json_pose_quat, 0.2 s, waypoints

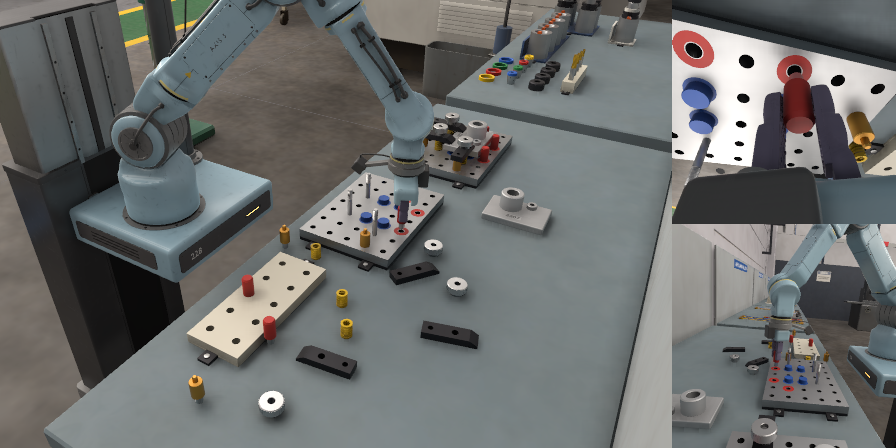R 509 206 72, 1 0 -100, 43 -90 0, 19. Base. Camera 871 -672 667, -42 72 -56, 86 51 0
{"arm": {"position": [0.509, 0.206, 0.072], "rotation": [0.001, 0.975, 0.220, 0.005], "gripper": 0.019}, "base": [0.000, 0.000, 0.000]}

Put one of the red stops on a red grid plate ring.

{"arm": {"position": [0.508, 0.206, 0.068], "rotation": [-0.003, 0.975, 0.220, 0.004], "gripper": 0.000}}
